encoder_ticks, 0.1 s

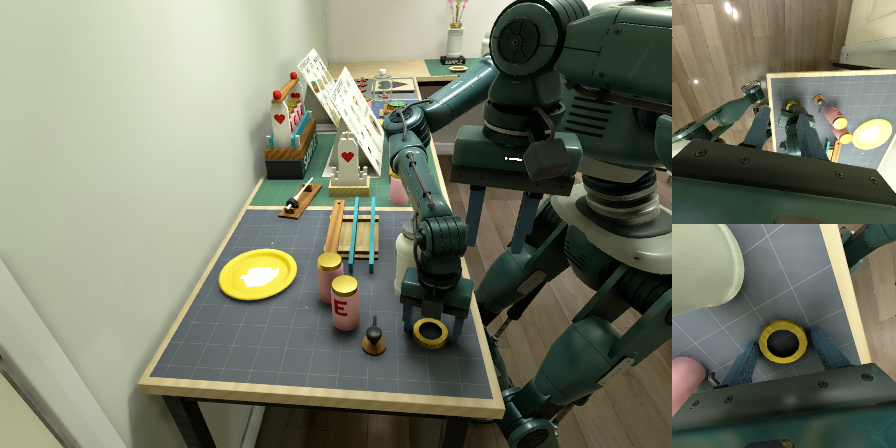R joints 67 -7 -99 77 69 -80 -152, 368 117 763, 1 -1 -100, -86 51 -1, 73. L joints 120 61 -103 122 -71 94 -60, 363 239 1053, 1 0 -100, 86 -51 1, 38. Torso joints 378. Base. Camera 586 569 1316, -11 -83 -54, -99 16 -5
2814,1973,926,2919,2829,1139,316,73,3418,2740,876,3441,1242,3112,1366,38,378,0,0,2048

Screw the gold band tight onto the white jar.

2814,1973,926,2919,2829,1139,316,33,3418,2740,876,3441,1242,3112,1366,38,378,0,0,2048
